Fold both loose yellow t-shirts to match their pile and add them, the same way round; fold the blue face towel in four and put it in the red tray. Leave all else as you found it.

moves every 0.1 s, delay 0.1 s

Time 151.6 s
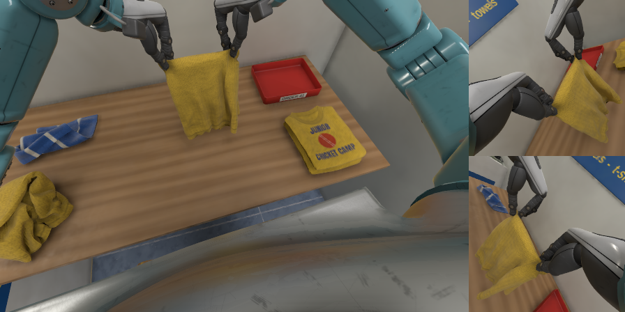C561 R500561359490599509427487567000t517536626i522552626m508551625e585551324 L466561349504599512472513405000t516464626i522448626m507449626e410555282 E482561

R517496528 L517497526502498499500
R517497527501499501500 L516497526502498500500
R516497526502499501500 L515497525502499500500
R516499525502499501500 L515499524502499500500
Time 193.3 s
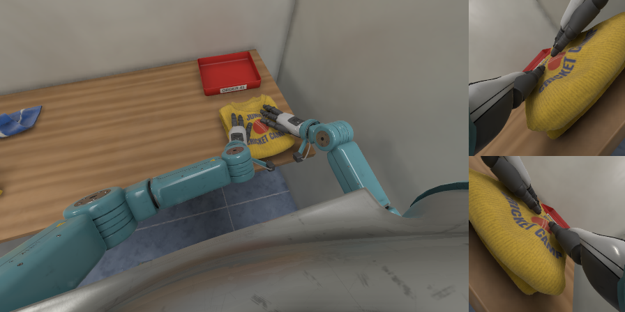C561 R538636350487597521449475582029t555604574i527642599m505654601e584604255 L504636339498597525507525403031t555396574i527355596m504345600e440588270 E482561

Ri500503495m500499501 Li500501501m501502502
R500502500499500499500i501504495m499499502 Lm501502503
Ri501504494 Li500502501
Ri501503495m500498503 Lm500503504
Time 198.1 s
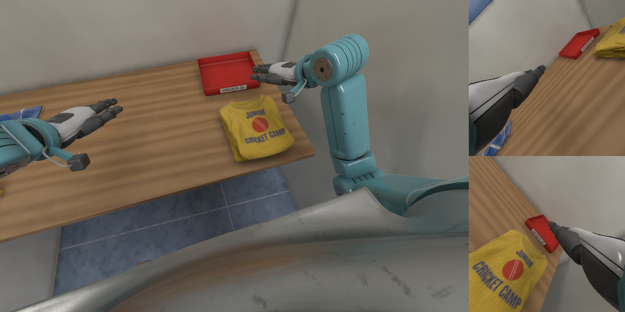C561 R528596353497600508457491590031t555604574i527646595m504654601e571600287 L425592315500599514505514401026t555396574i527357597m504352609e373556234 E482561

Lm500495494
Lt504503502i499502502
Lt520522513i498510511m500504503
Lt520551532i496520518m500517512
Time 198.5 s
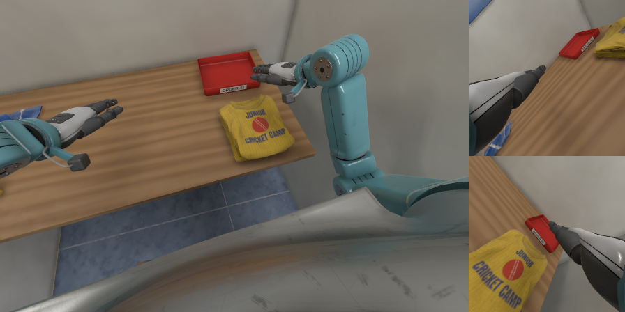C561 R528596353497600508457491590031t555604574i527646595m504654601e571600287 L425592315499599514505514401031t562401578i526360601m504352608e373556234 E482561

Lt496577544i496528521m500532516
Lt452590537i496527516m500534513
Lt442570519i498518509
Lm500512502
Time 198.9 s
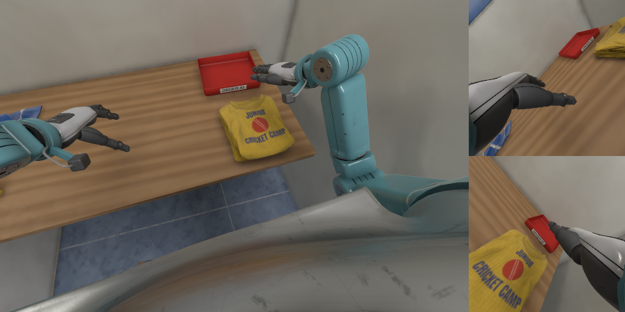C561 R528596353497600508457491590031t555604574i527646595m504654601e571600287 L425592315499599514505514401084t547486625i522389622m504386625e373556234 E482561

Lt482517497m500506500
Lt493506498
Rt503498501i500498503
Rt519481512i498490512m500497503
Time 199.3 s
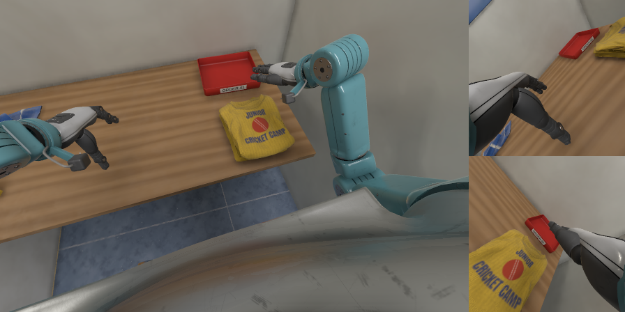C561 R528596353497600508457491590031t555604574i527646595m504654601e571600287 L425592315499599514505514401096t517512623i521394624m504394625e373556234 E482561

Rt522452530i496479520m500483514
Rt500424544i495471522m500463521
Rt456410539i496473517m500460517
Rt445429521i498480510m500474508
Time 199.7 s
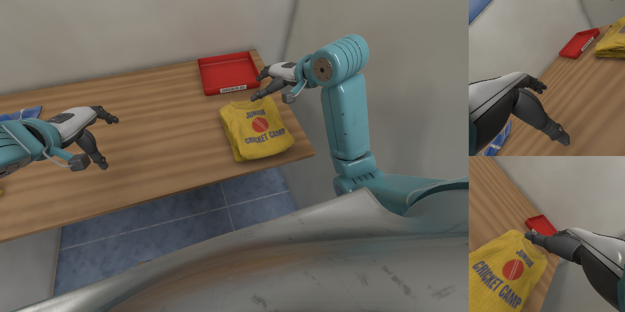C561 R528596353497600508457491590072t562531620i522616620m504619623e571600287 L425592315499599514505514401096t516512623i521394624m504394625e373556234 E482561

Rt458459504m500487502
Rt482481497
Rt489492498
hold
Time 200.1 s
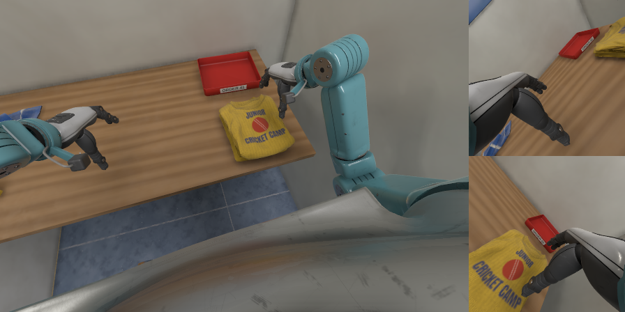C561 R528596353497600508457491590096t520489624i521606624m504607625e571600287 L425592315499599514505514401096t516512623i521394624m504394625e373556234 E482561

Le504513499
Le509525498
L500500500e512530497
Le515531498
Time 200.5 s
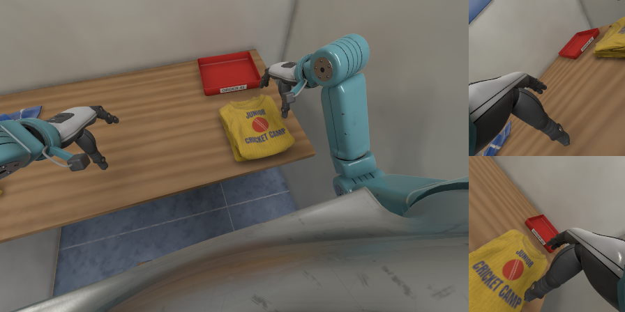C561 R528596353496600508457491590096t515488623i521606624m504606625e571600287 L426591315500599514505514401096t516512623i521394624m504394625e376564233 E482561

L500500501e517532499
Le520534500
Le524534500
Le527535501
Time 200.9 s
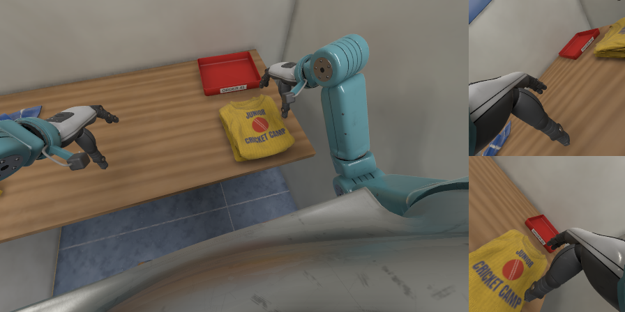C561 R528596353497600508457491590096t515488623i521606624m504606625e571600287 L425592315500599514505514401096t516512623i521394624m504394625e384578233 E482561

Le531534502
Le534533504
Le531526504
hold
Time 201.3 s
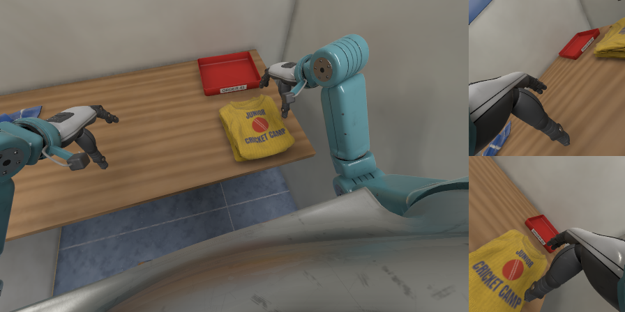C561 R528596353497600508457491590096t515488623i521606624m504606625e571600287 L425592315500599514505514401096t516512623i521394624m504394625e397591234 E482561

hold
hold
B500501500
B502505500
R500500500 B504514500
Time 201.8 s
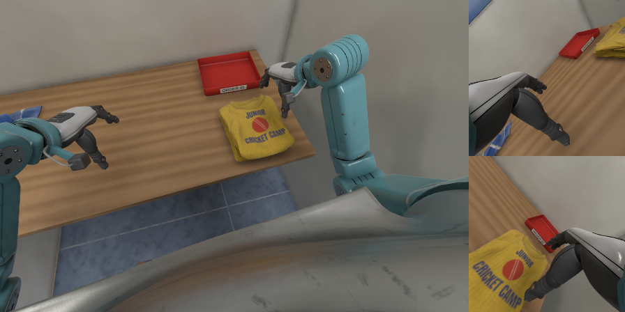C561 R528597353496600508457491590096t515488623i521606624m504606625e571600287 L425592315500599514505514401096t516512623i521394624m504394625e397592234 E482561

B506524500
B508534500
B511543500
L499500500 B513550499
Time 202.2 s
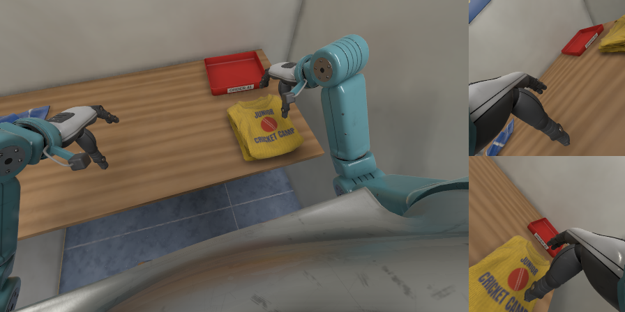C561 R528597353496600508457491590096t515488623i521606624m504606625e571600287 L425592315499599514505514401096t516512623i521394624m504394625e398592234 E482561

B515555499
B516560500
B516564500
B516566500
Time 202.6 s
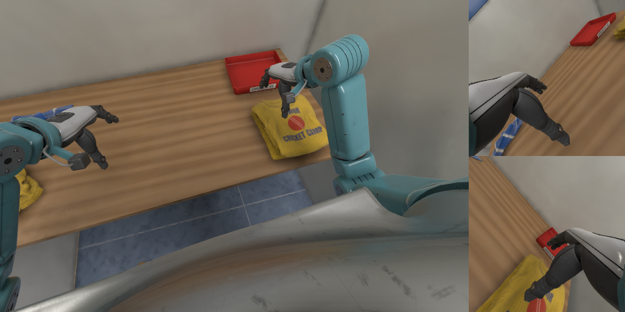C561 R528597353496600508457491590096t515488623i521606624m504606625e567600287 L425592315499599514505514401096t516512623i521394624m504394625e394592234 E482561

B517565499
B517564499
B516561500
B514556500
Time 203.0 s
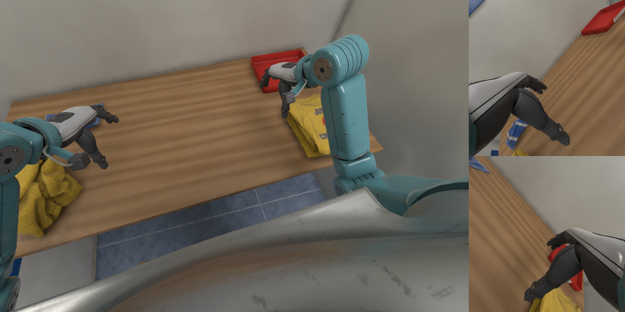C561 R528597353497600508457491590096t515488623i521606624m504606625e568600287 L425592315500599514505514401096t516512623i521394624m504394625e395592234 E482561

B513550500
B511544500
B509536500
B507527500
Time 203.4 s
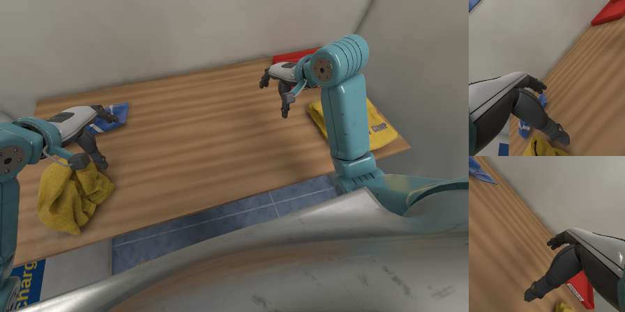C561 R529597353497600508457492590096t515488623i521606624m504606625e570600287 L425592315500599514505514401096t516512623i521394624m504394625e397592234 E482561

B504517500
hold
hold
hold
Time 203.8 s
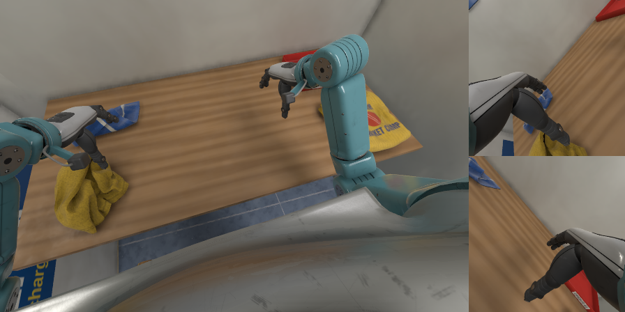C561 R529596353497600508457492590096t515488623i521606624m504606625e572600287 L426592315500599514505514401096t516512623i521394624m504394625e399592234 E482561

hold
hold
hold
hold
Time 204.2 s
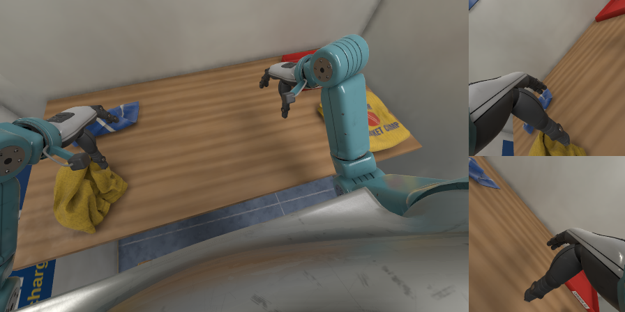C561 R528596353497600508457491590096t515488623i521606624m504606625e572600287 L425592315500599514505514401096t516512623i521394624m504394625e398592234 E482561

E501500
E516498
E543494
E571489
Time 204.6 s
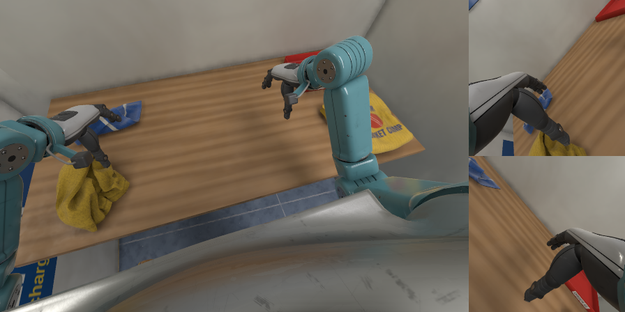C561 R536597351497600508462491592096t515488623i521606624m504606625e574600282 L430592319500599514499514401096t516512623i521394624m504394625e398592240 E485561

E584487
E574489
hold
hold
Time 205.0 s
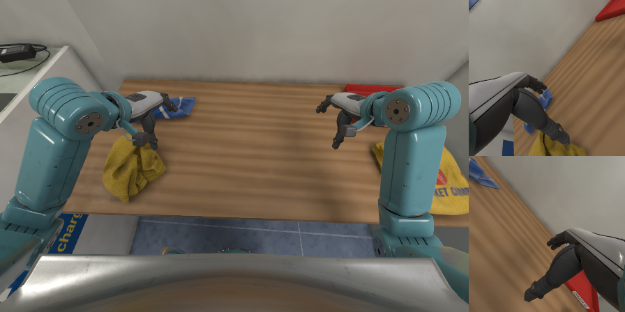C558 R569597334500600509493491599096t515488623i521606624m504606625e585601256 L459592336505599513469514406096t516512623i521394624m504394625e404592271 E503558

hold
hold
hold
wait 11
L498504499499499500500t500499500i500504501m500501500
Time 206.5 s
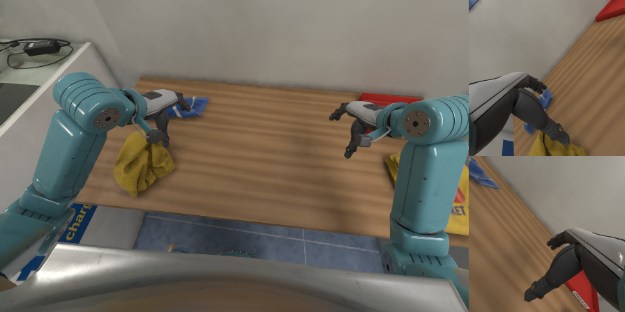C558 R572597332500600509495491600096t515488623i521606624m504606625e585601254 L462592337505599513466514407096t516512623i521394624m504394625e405592273 E505558

L496507498499498500500t499494501i500511501m500507500
L494510498499497500500t499489501i500516501m500512500
L494511498499497501500t500485501i500513500m500512500
L494512498498497501500t500487500i500512500m500512500
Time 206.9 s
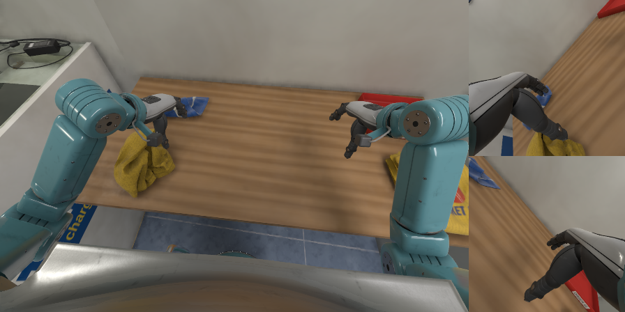C558 R572597332500600509495491600096t515488623i521606624m504606625e585601254 L460596336504599511469512406079t515501624i521410625m504405625e404593270 E505558

L493513497498496500500t500488500i500513500m500512500
L492513497498496500500t500487500i500512500m500512500
L493513497498496501500t500488500i500505500m500512500
L493514497498496501500t500499500m499500500
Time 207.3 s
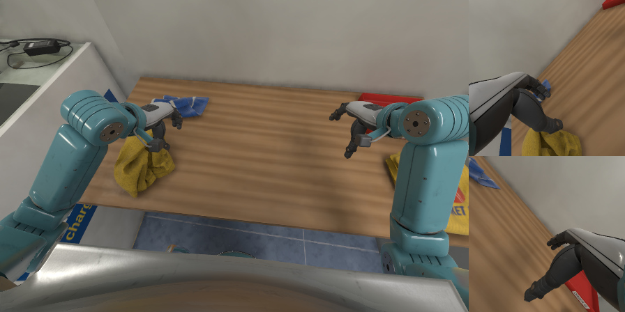C558 R572597332500600509495491600096t515488623i521606624m504606625e585601254 L457602335503600508475509404049t515486624i521423625m504420625e403594266 E505558

L492515497498496501500t500492499i500507499m500502499
L491515497498496501500t500499500i500502500m500503500
L492515497498495500500t500497500
L492514496498495500500t500497500i500501500m500501500
